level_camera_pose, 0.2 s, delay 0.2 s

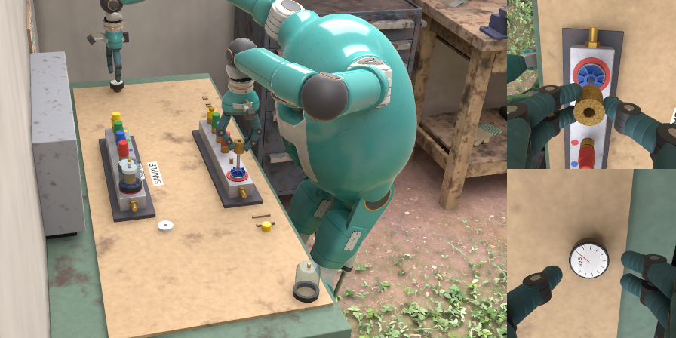R -405 899 2049, 0 100 0, -33 0 94, 53, tips 0 -35 146, 12 34 147, -12 34 147. L 1 819 1467, 0 100 0, -96 0 -28, 18, tips 0 18 145, 12 -16 146, -12 -17 146. Base. Camera 973, 2 52 85, 100 -5 0
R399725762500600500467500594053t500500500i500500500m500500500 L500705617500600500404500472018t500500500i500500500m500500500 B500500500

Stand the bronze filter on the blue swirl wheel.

L500710617500600500404500472003t500495498i500504499m500504499
